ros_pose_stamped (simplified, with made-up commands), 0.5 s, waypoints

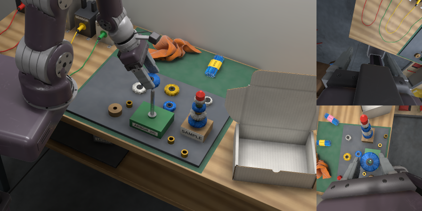R 330 -361 208, 5 -49 -87, -99 -10 0, 56. L 458 243 317, 0 0 -100, 0 -100 0, 94. Base. Camera -748 -676 1229, 68 18 -71, 29 -96 3
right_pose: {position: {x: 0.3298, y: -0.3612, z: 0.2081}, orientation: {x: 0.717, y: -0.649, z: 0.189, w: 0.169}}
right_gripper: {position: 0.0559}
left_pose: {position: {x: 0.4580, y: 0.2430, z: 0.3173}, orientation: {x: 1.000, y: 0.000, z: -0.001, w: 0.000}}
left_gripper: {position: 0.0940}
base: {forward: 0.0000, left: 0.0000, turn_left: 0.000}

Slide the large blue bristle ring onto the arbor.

right_pose: {position: {x: 0.3309, y: -0.3690, z: 0.1265}, orientation: {x: 0.722, y: -0.642, z: 0.192, w: 0.170}}
right_gripper: {position: 0.0498}
left_pose: {position: {x: 0.4586, y: 0.2434, z: 0.3170}, orientation: {x: 1.000, y: 0.000, z: -0.001, w: 0.000}}
base: {forward: 0.0001, left: 0.0000, turn_left: 0.000}
